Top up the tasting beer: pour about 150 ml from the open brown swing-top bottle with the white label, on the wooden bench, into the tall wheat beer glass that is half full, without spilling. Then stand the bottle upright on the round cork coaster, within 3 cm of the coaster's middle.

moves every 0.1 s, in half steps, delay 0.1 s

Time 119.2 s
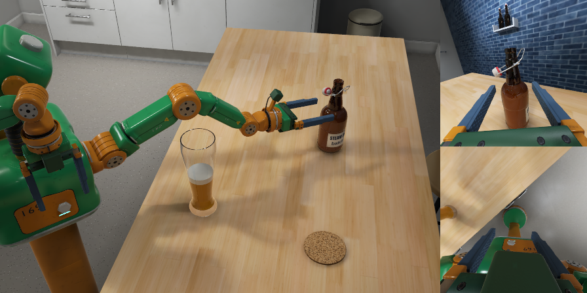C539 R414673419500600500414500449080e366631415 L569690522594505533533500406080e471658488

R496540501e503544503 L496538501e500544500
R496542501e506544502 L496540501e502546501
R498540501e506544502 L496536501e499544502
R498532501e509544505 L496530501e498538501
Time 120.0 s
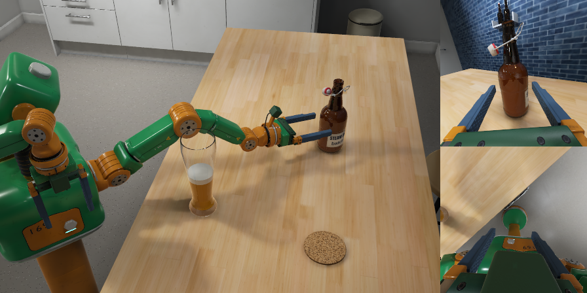C539 R414685419500600500414500449080e367646416 L568702522594505533533500406080e471672488

hold
hold
L500500500
L510502501
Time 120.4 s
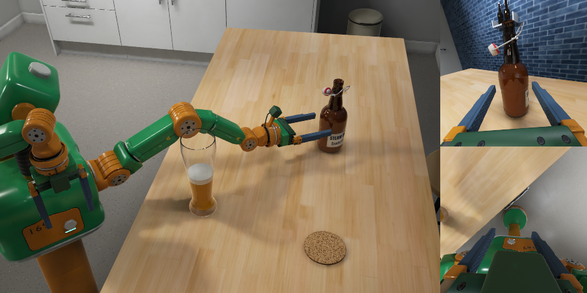C539 R414685419500600500414500449080e367646416 L568702522594505533533500406080e471672488

L521504506
L526502512
L519502512
L508500509
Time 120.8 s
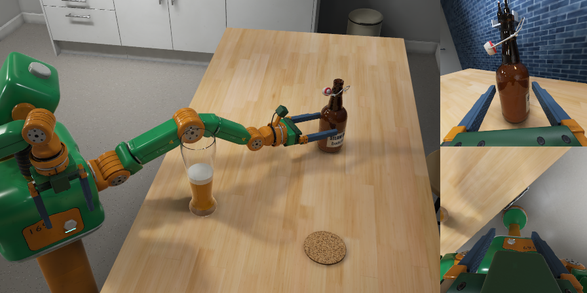C539 R414685419500600500414500449080e367646416 L573703523594506533533500406080e473677489

hold
hold
hold
hold
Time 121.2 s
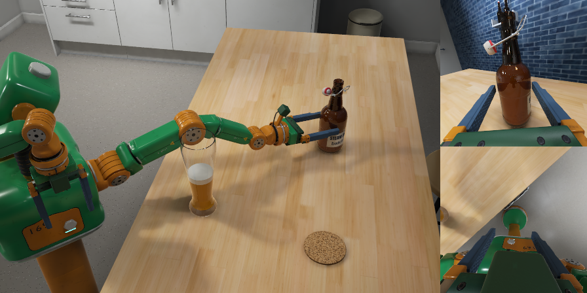C539 R414685419500600500414500449080e367646416 L574703524594505533533500406080e473679490

L499498502
L501498502500504500500
L504498501500506500500
L504498501500506500500
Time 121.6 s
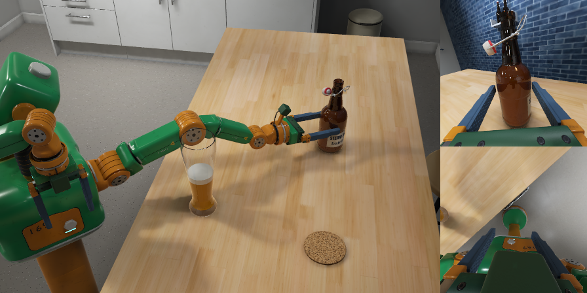C539 R414685419500600500414500449080e367646416 L575703525595506532532500405080e473680490

L504498501500506500500e503518505
L506498500500508500500e503522505
L506500500500508500500e503526511
L506500502498508501500e500526515
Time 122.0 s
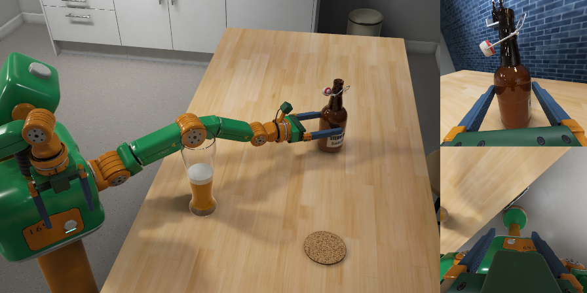C539 R414685419500600500414500449080e367646416 L577703525596506527527500404080e474683492

L504500499498510501500
L502500499500508500500
L502500499500508500500
L501500498500506500500
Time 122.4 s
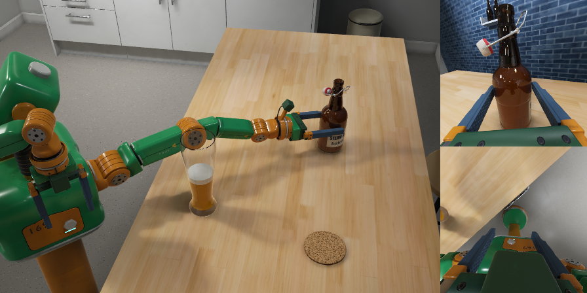C539 R414685419500600500414500449080e367646416 L579703526597507522522500403080e473688495

L498500499500504500500
L496500499500504500500
hold
hold
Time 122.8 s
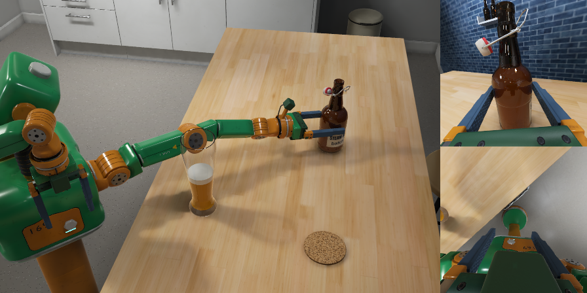C539 R414685419500600500414500449080e367646416 L580703526598507519519499402080e473692496

hold
L494498498502502501460
L494498498502502501460
L494498498500500500460
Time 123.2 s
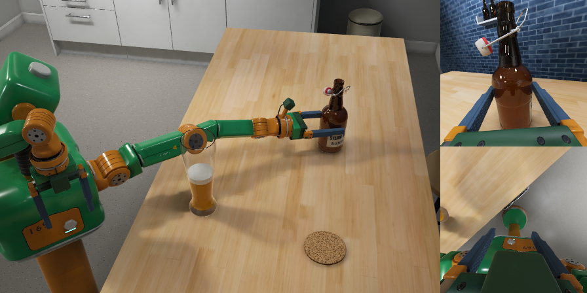C539 R414685419500600500414500449080e367646416 L580703526598507518518500402076e473693496

L494498498500500500490
L494498498500500500490
L494498498500500500490
hold
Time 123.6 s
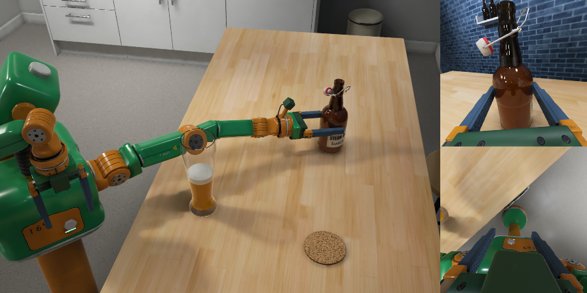C539 R414685419500600500414500449080e367646416 L580703526598507518518500402076e474694496

hold
hold
hold
R498498499 L494494498
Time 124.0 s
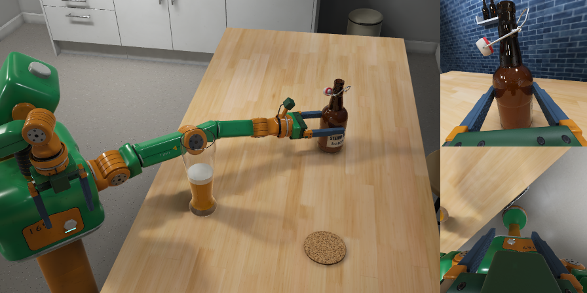C539 R414685419500600500414500449080e367646416 L580703526598507518518500402076e474694496

R498488499e504488501 L494484498e501484498
R496472499e502472501 L492468498e501470498
R494458500e504460501 L490448497e501458498
R490448499e509458505 L487434496e501450498
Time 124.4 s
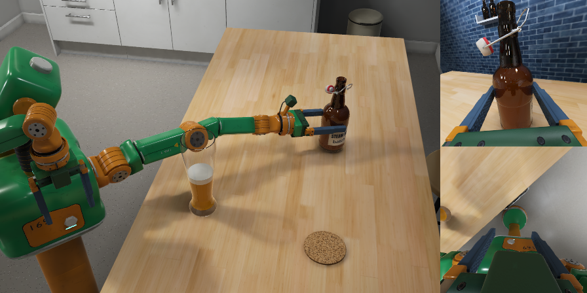C539 R415681419500600500414500449080e367643416 L581701526598508518518500402076e474691496

R488446498e513458506 L484428497501500496500e501446498
R490450499e513460506 L484436497e501452498
R494458500e511462505 L487446496e500458500
R496462501e509462505 L489452496e500462500
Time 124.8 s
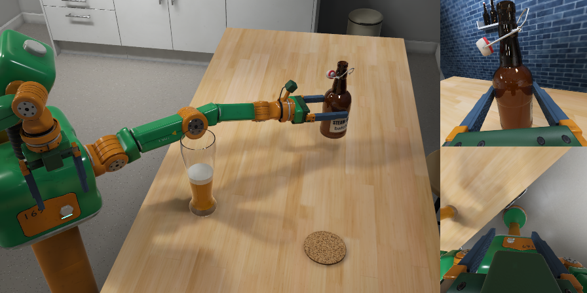C539 R415670419500600500414500449080e367634416 L580688526598507518518500402076e474679495

R496462501e508462502 L488454498e500464500
R494460500e508460502 L486452498e500464500
R492458500e507458504 L486448498e500460500
R492458500e507458504 L487448496e500460500
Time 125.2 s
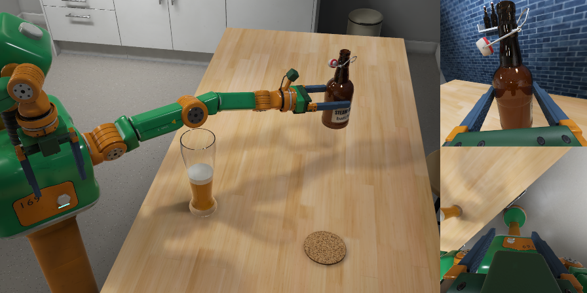C539 R415662419500600500414500449080e367625416 L581681526598507518518500402076e474670495

R492462500e506458502 L487454496e499462502
R492474500e502460501 L486466498e499472502
R494488500e504478501 L486480498
hold
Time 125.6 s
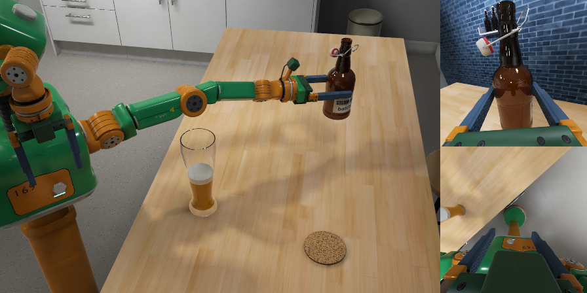C539 R415654419500600500414500449080e366615416 L581673526598507518518500402076e474662495

hold
hold
hold
L485486489501502498500
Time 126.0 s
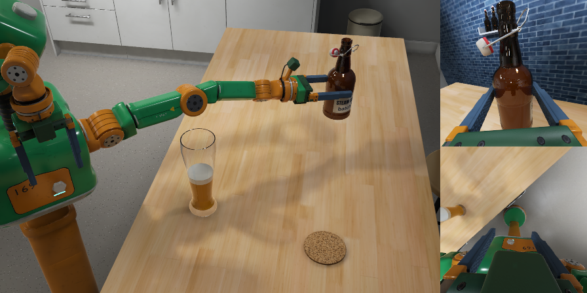C539 R415654419500600500414500449080e366614415 L581673526598507518518500402076e474662495

L479482487
L471476491
L464470495501496498500
L459460485501494498500e493430469
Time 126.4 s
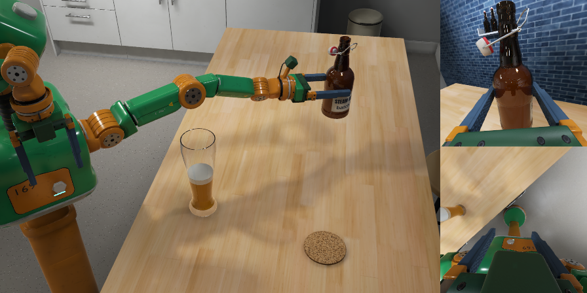C539 R415654419500600500414500449080e366614415 L579670525598507517517500402076e473655495

L454454473501492498500e494428450
L454452459499486498500
L456452447499480498500
L457452437501476498500
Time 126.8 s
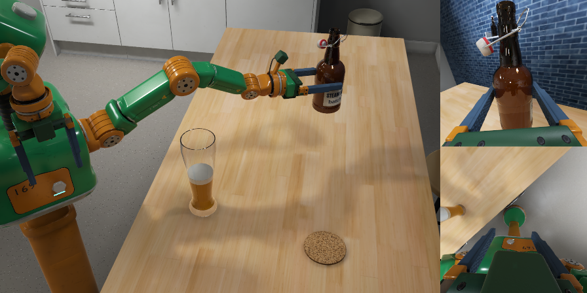C539 R415654419500600499414500449080e366614415 L570662519596507526526499403076e471638485

L455452428501472498500
L455454421499468498500
L454458417497468495500
L454464417494472492500
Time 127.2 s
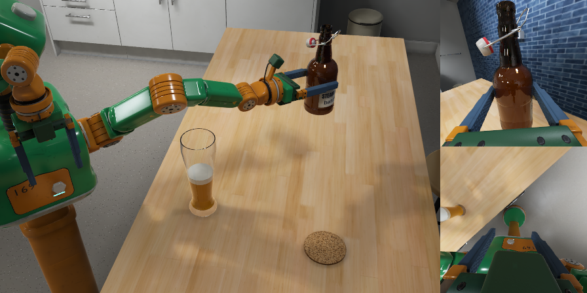C539 R415654419500600499414500449080e366615416 L562655506589507544544498410076e466632456

L453472415491474487500
L453486415486478483500e473640410
L450498410483484480500
L445506418482484476500
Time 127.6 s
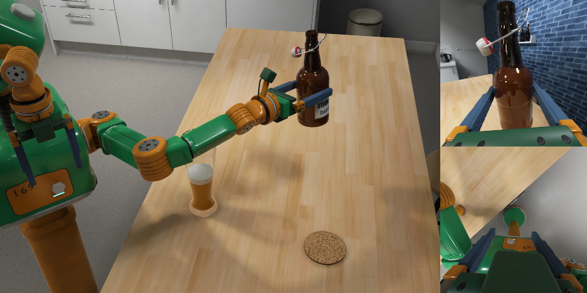C539 R415654419500600499414500449080e366614416 L552651486578506562562485423076e459654430

L442512422481484473500
L442514424479484473500
L441514426478484475500
L441516426477484474500
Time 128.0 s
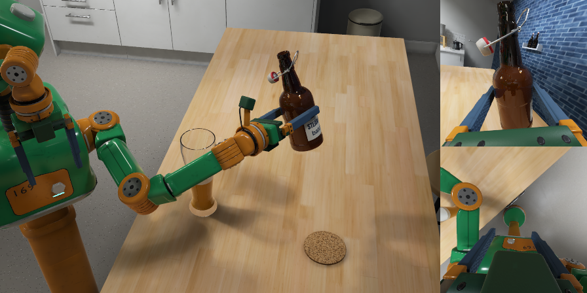C539 R415654419500600500414500449080e366614416 L540655468572503569565462434076e451672423

L441516426477482474500
L443516428478482475500
L445514433480484475500
L452512444483486480500
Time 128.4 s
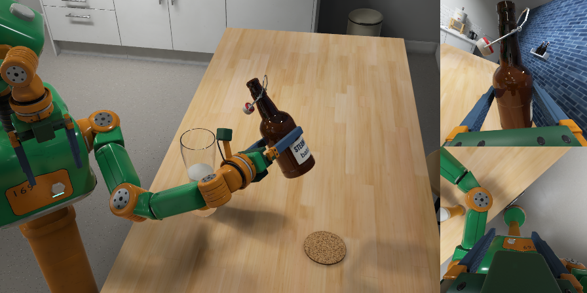C539 R415654419500600500414500449080e367614416 L528659451564504577563441450076e446677422

R493500502 L461508457486488483500
L470502474491492487500
L478498489495494490500
L486494498
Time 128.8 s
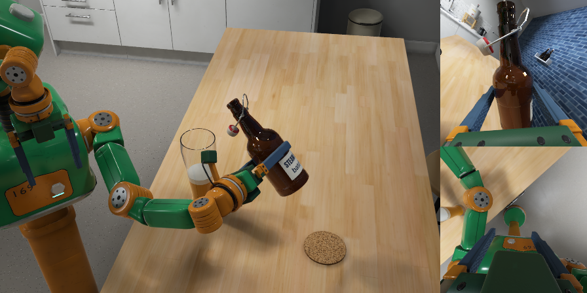C539 R415654419500600500414500449080e367614416 L522661442560505580560430460076e446675422

hold
hold
hold
hold
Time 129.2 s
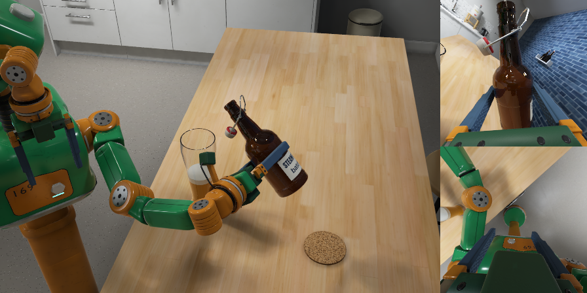C539 R415654419500600500414500449080e367614416 L522661441559505581559429461076e447674422

hold
L493494504
L491494503
hold
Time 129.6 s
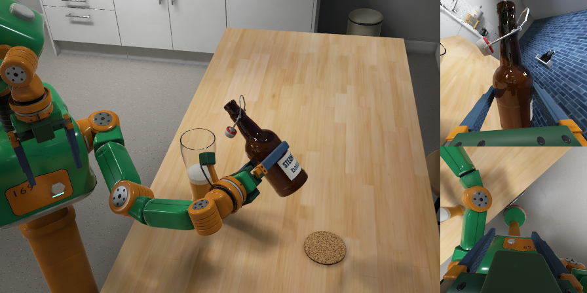C539 R415654419500600500414500449080e366614416 L521661442559505581559430461076e446674422

L493494504
hold
hold
L491500503497500495500
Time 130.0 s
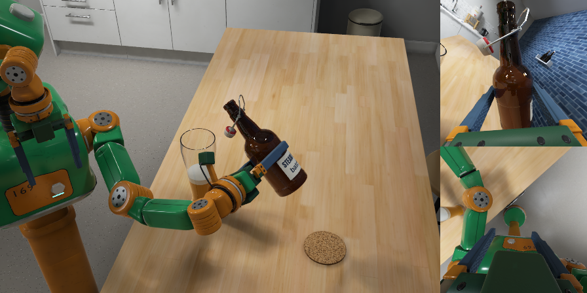C539 R415654419500600500414500449080e366614416 L521661442558505581559429461076e446675422

L488508507493500488500
L480518511487500479500
L475522513485500474500
L473512515482500469500
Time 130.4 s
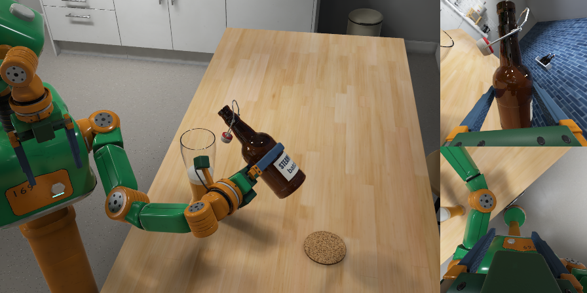C539 R415654419500600500414500449080e366614416 L519665443559505580552422466076e444678421

L474498515481500467500e488530507
L475480513481500467500e498522508
L478468512481498467500e506514508
L483464509482498469500e513506506
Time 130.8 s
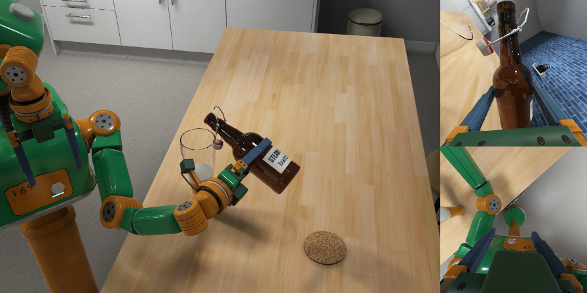C539 R415654419500600500414500449080e366614416 L515664446560503580532408479076e439685422

L490466505483500472500e517502507
L493470504486500477500e515498505
L495476503489500482500
L496482501493500488500
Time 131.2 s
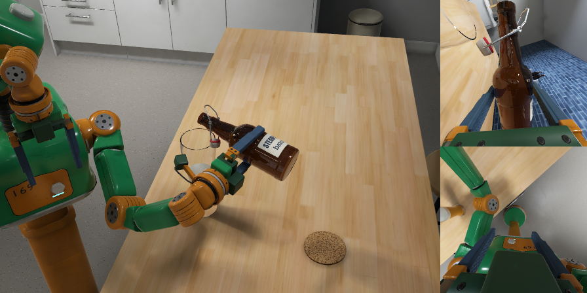C539 R415654419500600500414500449080e367614416 L514659446560502580515402491076e442685423

L496486501497500491500
hold
L496492501
L496492501499500498500
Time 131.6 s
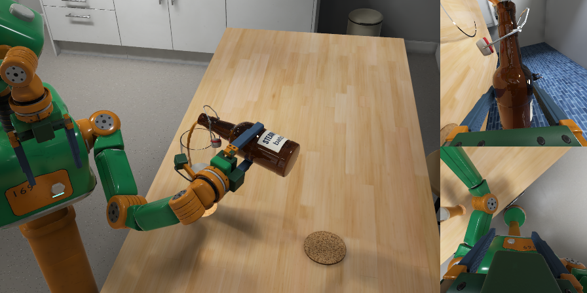C539 R415654419500600500414500449080e367615416 L514658446560501580511401493076e442685423

L495494503499500496500
L493494502
hold
L494492500499500498500
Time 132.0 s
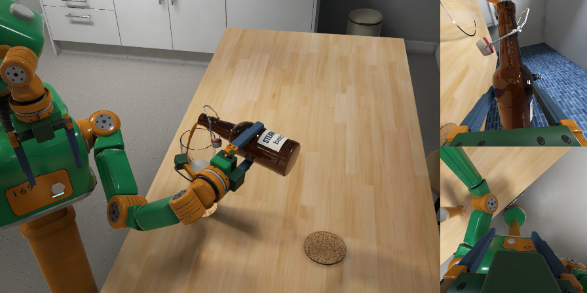C539 R415654419500600500414500449080e367615416 L514657446560501580509401494076e443685423

L495492503
L495492503499500496500
hold
hold
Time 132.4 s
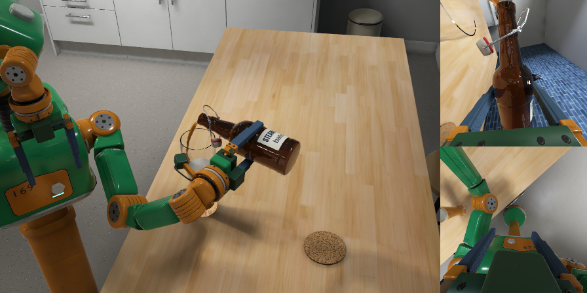C539 R415654419500600500414500449080e367615416 L514657446560501580508400495076e443684423

L493492502499500498500
hold
L496492501499500496500
L496492501
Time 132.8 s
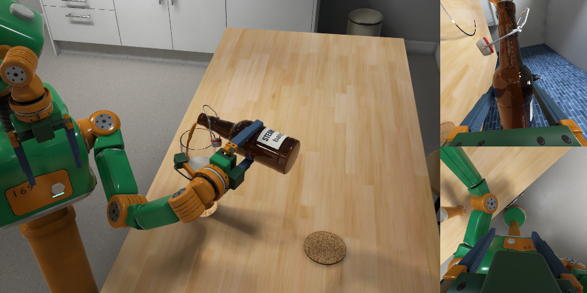C539 R415654419500600500414500449080e367615416 L514656446560501580507400496076e443684423

L495492503499500498500
L493494502499500498500
L493494502
hold
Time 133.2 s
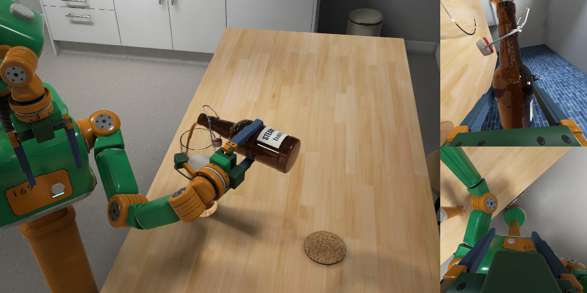C539 R415654419500600500414500449080e367615416 L514656446560501580506400497076e443684423

hold
L496494501
hold
hold
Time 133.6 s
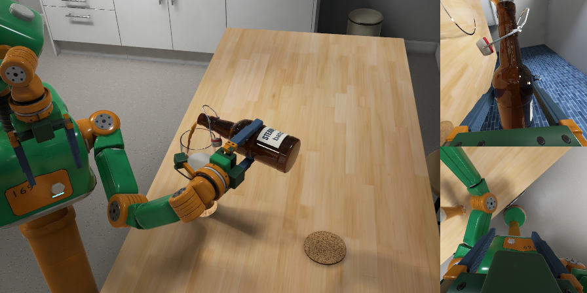C539 R415654419500600500414500449080e367615416 L514655446560501580506400497076e443684423

hold
hold
L493494502499500496500
hold
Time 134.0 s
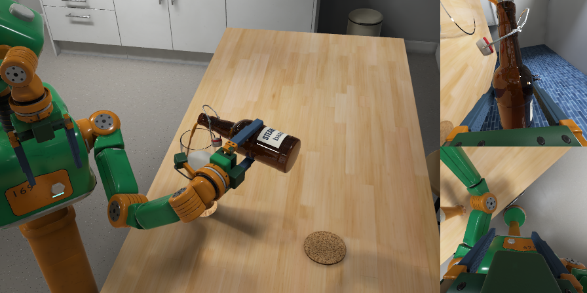C539 R415654419500600500414500449080e367615416 L514655446560501580506400497076e443684423

L495492503
L495492503499500498500
hold
hold
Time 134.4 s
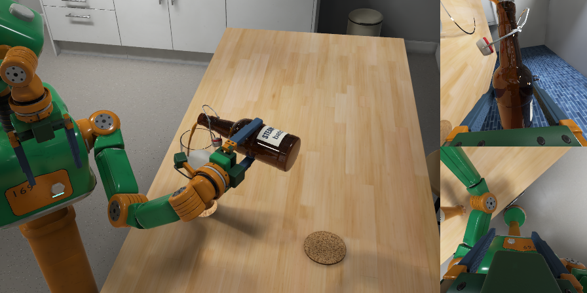C539 R415654419500600500414500449080e367615416 L514655446560501580504400498076e443683423

L494494500499500496500
L494492500
L495492503
hold
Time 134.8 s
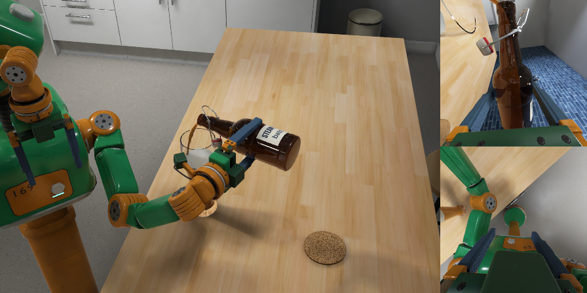C539 R415654419500600500414500449080e367615416 L514655446560500580503400498076e443683423

hold
hold
L493500502501500502500
L493508502508500509500
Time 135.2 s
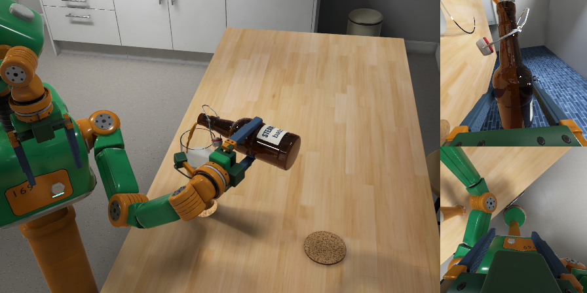C539 R415654419500600500414500449080e367615416 L514654446560500580503400498076e444683423

L493516502512500516500
L493524502516500524500
L496528501519500527500
L501530498520500529500
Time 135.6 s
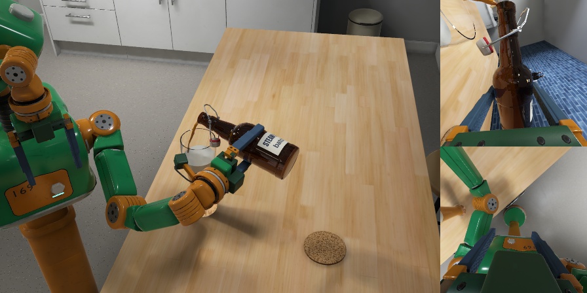C539 R415654419500600500414500449080e367615416 L514659446560502580518402489076e442685423

L506530495520500529500
L509532492520500531500
L511532491518500531500
L514530490518500529500
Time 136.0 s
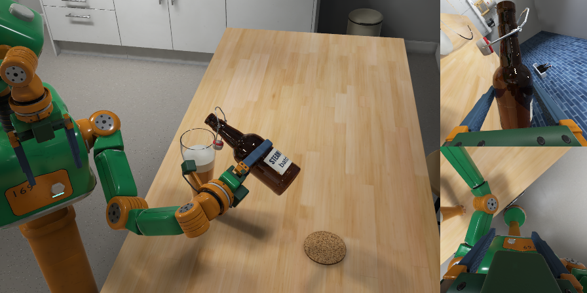C539 R415654419500600500414500449080e367615416 L516667445559503580540412474076e442686424

L517530491520502529500
L520528489521506527500
L524528489522510525500
L531522488523514522500
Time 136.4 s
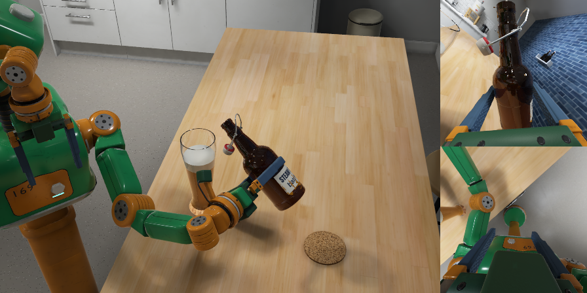C539 R415654419500600500414500449080e367615416 L521674442561504579556427461076e445685425

L535520488523518520500
L540518487524522518500
L541516488524524518500
L542516486524526518500
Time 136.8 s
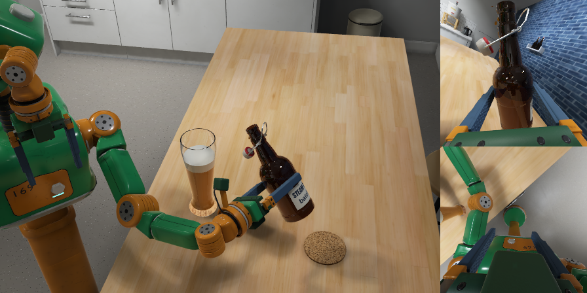C539 R415654419500600500414500449080e367615416 L530679439570501571560445442076e447687427

L540516485524526518500
L538514484524524516500
L538516484524524516500
L540516487524526518500
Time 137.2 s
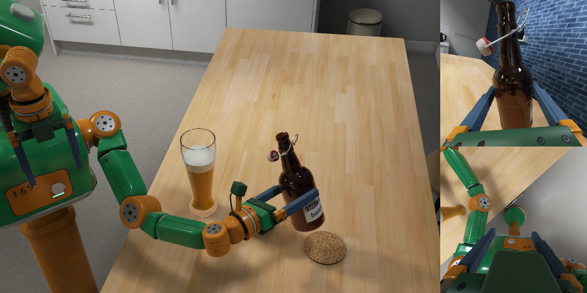C539 R415654419500600500414500449080e367615416 L540684435582500558554465423076e448691429

L540516487524526518500
L538516486524524516500
L536516486523524515500
L531512488519520514500
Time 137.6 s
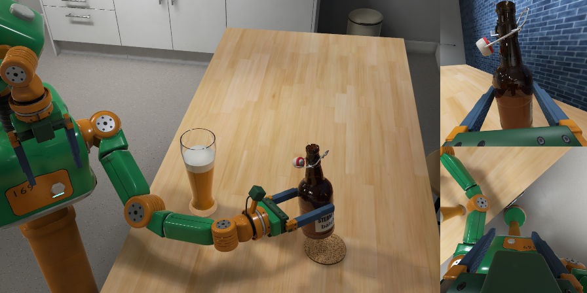C539 R415654419500600500414500449080e366615416 L550689432591503542542487410076e450693431

L524506491515516511500
L512502493510512507500
L503498497505506504500
L496494501502502501500
